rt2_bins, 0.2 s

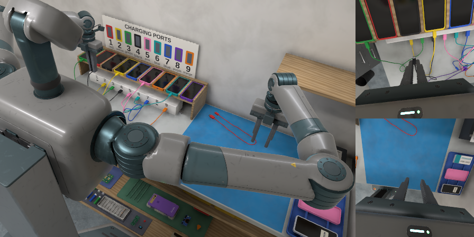R 500 -489 1098, 0 0 -100, -1 -100 0, 40. L 619 419 1020, -1 -1 -100, 0 -100 1, 11. Base. Camera -280 -501 1839, 66 31 -68, 47 -88 6

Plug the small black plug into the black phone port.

0 128 128 128 128 128 128 176 153 128 117 128 128 128 255 128 128 128
